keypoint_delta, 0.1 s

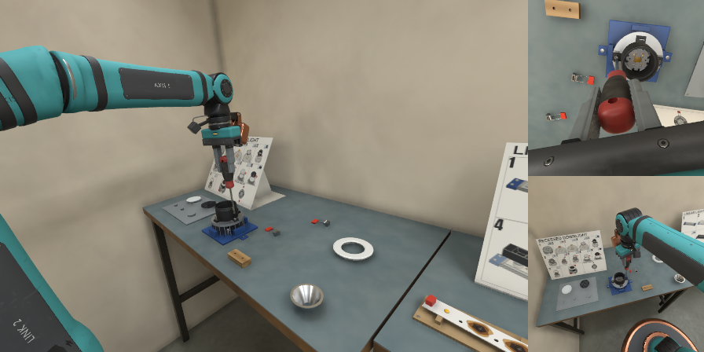R -133 173 726, 0 100 -1, -87 1 50, 31. Camera 399, -3 28 96, 99 11 0

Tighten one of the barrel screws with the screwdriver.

R502500499499500531505500470
